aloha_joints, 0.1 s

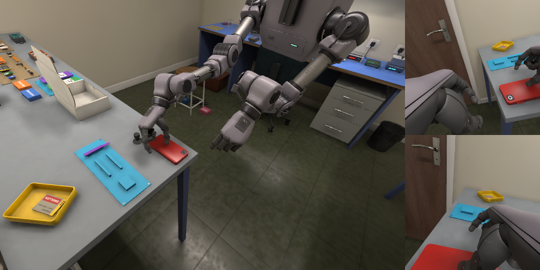R joints 58 -20 31 5 -45 14, 748 46 40, 3 44 -90, 99 8 7, 38, tips 15 10 124, 24 83 126, 5 43 74, -11 40 66, -27 38 59. L joints 25 -12 104 -11 -86 30, 600 192 90, 17 -33 -93, -90 -43 -1, 12, tips 15 -27 124, 22 -66 125, 5 -43 75, -11 -40 66, -27 -38 59. Torso joints 392. Base. Camera 932 494 521, -49 -56 -67, -80 60 8
[0.429, -0.205, 1.809, -0.190, -1.493, 0.528, 0.13, 0.015, -0.027, 0.124, 0.022, -0.066, 0.125, 0.005, -0.043, 0.075, -0.011, -0.040, 0.066, -0.027, -0.038, 0.059, 1.006, -0.357, 0.539, 0.094, -0.779, 0.241, 0.40, 0.015, 0.010, 0.124, 0.024, 0.083, 0.126, 0.005, 0.043, 0.074, -0.011, 0.040, 0.066, -0.027, 0.038, 0.059, 0.392, 0.000, 0.000, 0.000]

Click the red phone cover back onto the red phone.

[0.430, -0.205, 1.809, -0.190, -1.494, 0.528, 0.13, 0.015, -0.027, 0.125, 0.022, -0.066, 0.125, 0.005, -0.043, 0.075, -0.012, -0.040, 0.066, -0.026, -0.037, 0.059, 1.009, -0.357, 0.528, 0.095, -0.770, 0.242, 0.39, 0.015, 0.010, 0.124, 0.024, 0.083, 0.126, 0.005, 0.043, 0.074, -0.011, 0.040, 0.066, -0.027, 0.038, 0.059, 0.392, 0.000, 0.000, 0.000]
